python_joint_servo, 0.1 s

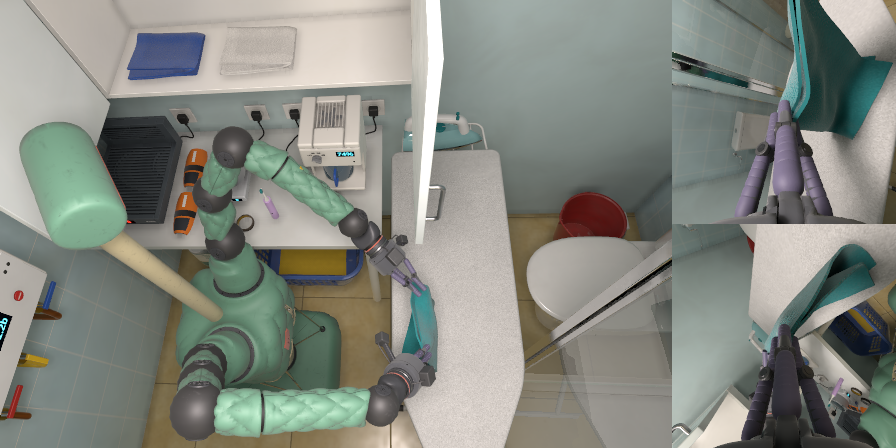R joints 1 21 -11 103 25 44 6, 604 -138 1136, 41 56 -72, -27 -67 -69, 9. L joints -10 5 18 110 -80 -16 18, 594 22 1122, 68 -58 -45, -73 -52 -44, 10. Torso joints 170. Camera 543 -349 2297, -13 43 -89, 99 5 -12
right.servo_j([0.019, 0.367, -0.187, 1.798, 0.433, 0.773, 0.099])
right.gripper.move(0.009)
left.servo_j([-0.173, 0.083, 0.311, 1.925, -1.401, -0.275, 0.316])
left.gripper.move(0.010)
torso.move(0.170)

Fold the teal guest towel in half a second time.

right.servo_j([0.003, 0.228, -0.177, 1.932, 0.415, 0.786, 0.010])
right.gripper.move(0.001)
left.servo_j([-0.198, -0.065, 0.323, 2.059, -1.380, -0.264, 0.304])
left.gripper.move(0.000)
